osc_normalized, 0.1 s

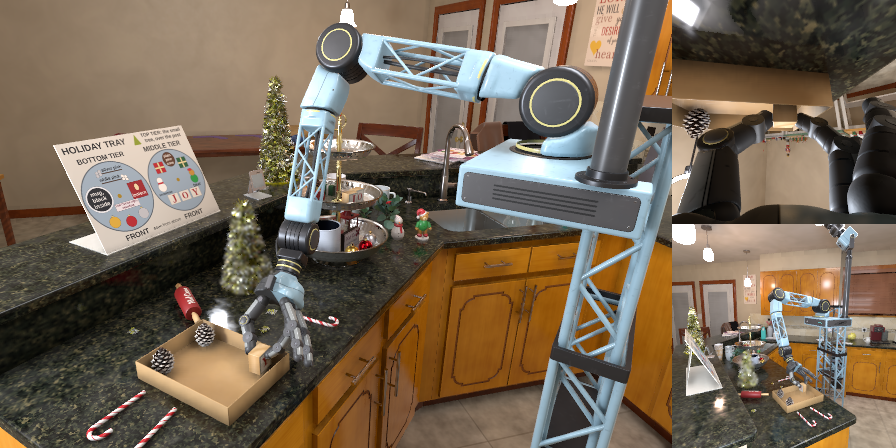R 517 419 60, -15 70 -70, -98 -17 4, 25, tips 0 -25 175, 30 107 170, 0 23 177, -30 107 170. Base. Camera -94 1044 681, 52 -78 -35, -83 -56 1

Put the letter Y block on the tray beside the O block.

[-0.006, 0.023, 0.061, 0.016, 0.004, -0.008, 0.86, 0.000, 0.000, 0.000, 0.000, -0.017, 0.009, 0.000, 0.000, 0.000, 0.000, -0.017, 0.009, 0.000, 0.000, 0.000]
